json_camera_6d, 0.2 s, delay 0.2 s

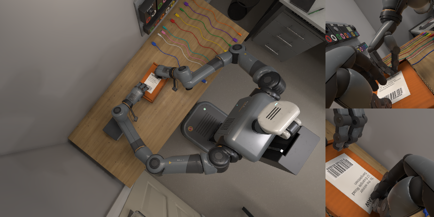R -25 -199 1178, -21 10 97, -88 -44 -14, 0, tips 16 41 121, 24 53 125, 6 50 124, -13 51 120. L -111 -107 1146, 35 -34 87, -45 76 48, 22, tips 17 -28 123, 25 -66 125, 6 -66 125, -14 -66 121. Base. Camera 2068, 0 -8 -100
{"right": {"position": [-0.025, -0.199, 1.178], "rotation": [-0.419, 0.890, -0.178, -0.884, -0.445, -0.144], "gripper": 0.000, "thumb": [0.016, 0.041, 0.121], "index": [0.024, 0.053, 0.125], "middle": [0.006, 0.050, 0.124], "ring": [-0.013, 0.051, 0.120]}, "left": {"position": [-0.111, -0.107, 1.146], "rotation": [0.823, 0.557, -0.114, -0.447, 0.757, 0.476], "gripper": 0.022, "thumb": [0.017, -0.028, 0.123], "index": [0.025, -0.066, 0.125], "middle": [0.006, -0.066, 0.125], "ring": [-0.014, -0.066, 0.121]}, "base": [0.000, 0.000, 0.000]}

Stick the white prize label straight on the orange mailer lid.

{"right": {"position": [-0.042, -0.177, 1.155], "rotation": [-0.401, 0.898, -0.182, -0.893, -0.428, -0.140], "gripper": 0.000, "thumb": [0.016, 0.042, 0.121], "index": [0.024, 0.051, 0.125], "middle": [0.006, 0.052, 0.126], "ring": [-0.013, 0.051, 0.120]}, "left": {"position": [-0.138, -0.071, 1.108], "rotation": [0.824, 0.555, -0.116, -0.455, 0.769, 0.449], "gripper": 0.022, "thumb": [0.017, -0.028, 0.123], "index": [0.025, -0.066, 0.125], "middle": [0.006, -0.066, 0.125], "ring": [-0.014, -0.066, 0.121]}, "base": [0.000, 0.000, 0.000]}
